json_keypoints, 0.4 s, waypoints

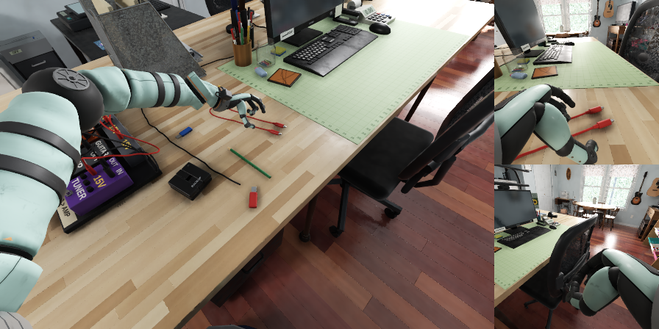R 496 -421 301, 27 58 -77, 91 -42 0, 0, tips 14 34 90, 16 44 91, 6 37 57. L 699 158 46, -13 -65 -75, -98 20 0, 41, tips 13 -3 98, 13 -76 99, 5 -37 62. Base. Head 16 38. Camera 196 23 480, 59 22 -78, 27 -96 -7
{"right": {"points": [463.7, -491.4, 392.4, 487.2, -417.2, 300.5, 505.3, -425.6, 300.5], "thumb": [14.4, 34.0, 89.8], "index": [15.9, 43.6, 91.1], "middle": [5.8, 37.2, 56.5]}, "left": {"points": [715.2, 236.3, 136.0, 669.4, 164.1, 46.4, 729.4, 152.0, 46.3], "thumb": [12.8, -2.7, 97.9], "index": [12.6, -76.2, 98.6], "middle": [5.2, -36.7, 62.4]}, "base": [0.0, 0.0, 0.000], "head": [0.281, 0.668]}

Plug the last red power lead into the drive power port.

{"right": {"points": [463.8, -491.5, 392.4, 487.3, -417.4, 300.4, 505.4, -425.8, 300.5], "thumb": [14.7, 35.3, 89.5], "index": [15.9, 41.8, 90.2], "middle": [5.8, 37.2, 56.7]}, "left": {"points": [700.8, 197.8, 105.7, 653.2, 126.3, 16.6, 712.7, 112.6, 16.6], "thumb": [12.3, -2.9, 97.5], "middle": [5.2, -36.7, 62.5]}, "head": [0.279, 0.668]}
